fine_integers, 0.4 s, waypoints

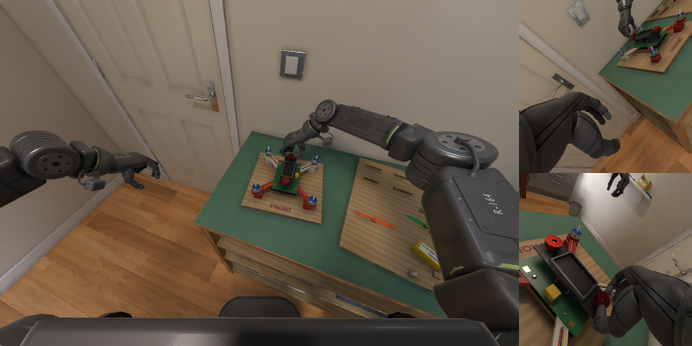R 603 -118 96, 0 -2 -100, 8 100 -2, 10, tips 15 23 90, 15 54 91, 5 37 59, -8 34 53, -17 33 48. L 429 317 172, 0 0 -100, -87 50 0, 32, tips 13 -17 104, 20 -62 105, 5 -62 105, -8 -34 55, -18 -32 50. Base. Head 0 50. Camera 131 2 561, 64 0 -77, 0 -100 0
60293,-11795,9583,-1319,-31355,306,1018,1457,2270,9011,1534,5418,9061,548,3679,5946,-826,3353,5345,-1749,3260,4805,42874,31731,17209,-15746,27154,-19,3237,1280,-1670,10415,2029,-6151,10519,487,-6183,10491,-847,-3372,5546,-1805,-3246,5005,0,0,0,16,8709

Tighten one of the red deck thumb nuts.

60166,-11920,9596,-13591,-28320,124,0,1557,3770,8411,1734,3918,8361,549,3682,5482,-826,3353,5145,-1743,3263,4496,42887,31686,17202,-15746,27148,-5,3184,1291,-1651,10416,2030,-6112,10515,484,-6187,10488,-854,-3410,5467,-1803,-3235,4937,25,46,4,13,8708
